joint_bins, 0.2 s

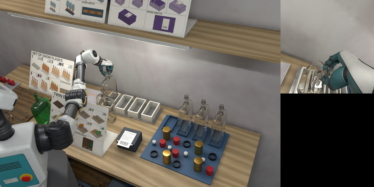R joints 70 10 34 -22 -77 45, 691 -420 277, 0 1 -100, 59 -81 -1, 16, tips 15 31 124, 24 63 125, 5 62 125, -10 43 56, -22 41 51. Torso joints 384. Base. Camera -797 -424 1328, 76 -10 -65, -20 -98 -8

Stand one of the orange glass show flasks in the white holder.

126 128 129 128 129 129 4 128 128 128 128 128 128 128 128 128 128 128 128 128 128 128 128 128 128 128
